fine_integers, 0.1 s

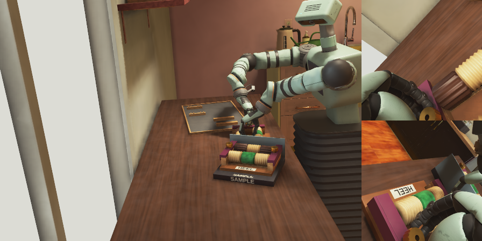R 431 123 69, 0 1 -100, -25 97 1, 18, tips 13 23 104, 20 54 105, 5 54 105. L 447 290 69, 0 0 -100, -100 -8 0, 17, tips 18 -23 104, 20 -54 105, 4 -53 105. Base. Camera 610 1730 625, 7 -95 -31, -100 -5 -8
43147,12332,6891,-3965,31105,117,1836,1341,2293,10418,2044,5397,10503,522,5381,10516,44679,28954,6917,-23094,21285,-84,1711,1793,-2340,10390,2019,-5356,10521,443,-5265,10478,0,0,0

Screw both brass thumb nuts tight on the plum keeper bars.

43173,12361,6920,-3968,31116,104,456,1350,2965,10229,1974,5156,10405,573,5105,10350,44680,28879,6942,-23062,21355,-97,229,1477,-3235,10190,1918,-4849,10417,446,-4865,10378,4,2,0
